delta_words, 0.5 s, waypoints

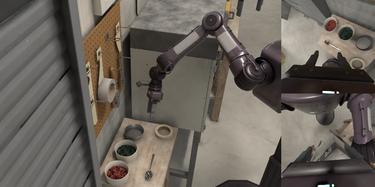R 494 607 1362, 0 100 0, -87 0 -49, 110. L 48 1090 1199, -16 89 -42, -18 39 90, 63. Camera 1422, 0 63 78, 100 0 0

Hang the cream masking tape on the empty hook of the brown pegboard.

R left 1 L right 27 down 165 away 70 tipaway 15 cw 28 tipright 13 close 7
